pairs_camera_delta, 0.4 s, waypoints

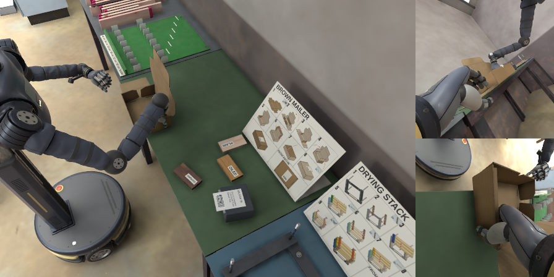R -204 -71 1455, 44 42 79, -84 -11 53, 0, tips 27 45 121, 22 64 124, 4 51 121, -12 53 120, -27 60 109. L -557 -274 1632, 68 73 5, -38 29 88, 32, tips 15 -23 125, 21 -70 125, 4 -70 125, -12 -71 122, -27 -73 109. Base. Camera 1933, 0 -61 -79

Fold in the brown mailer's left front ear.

R: position x=+10 y=+14 z=+6 rotation rx=-0.5 ry=+2.8 rz=+3.7 thumb thumb_x=-4 thumb_y=+32 thumb_z=-20 index index_x=-2 index_y=-23 index_z=-8 middle middle_x=+0 middle_y=-2 middle_z=-1 ring ring_x=+0 ring_y=+0 ring_z=+0 little little_x=+0 little_y=+0 little_z=+0 | L: position x=+2 y=+2 z=+0 rotation rx=+0.0 ry=-0.2 rz=+0.6 grip=+1 thumb thumb_x=+0 thumb_y=+0 thumb_z=+0 middle middle_x=+0 middle_y=+0 middle_z=+0 little little_x=-1 little_y=+0 little_z=+0 | base forward=+0 left=+0 turn_left=+0.1
